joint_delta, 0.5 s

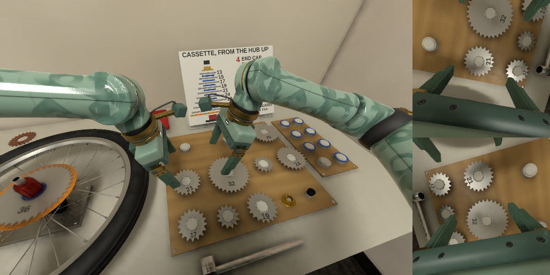R joints 91 45 -67 118 129 -108 17, 462 -122 123, 0 32 -95, 100 0 0, 101. L joints 127 23 -110 110 129 -66 7, 461 6 119, 0 -30 -95, -100 1 -1, 103. Torso joints 210. Base. Head -14 43. Camera 204 -20 442, 71 -18 -68, -25 -97 0

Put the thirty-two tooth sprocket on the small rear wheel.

R501498499499500500502500 L500502500501500500499500 B500403500
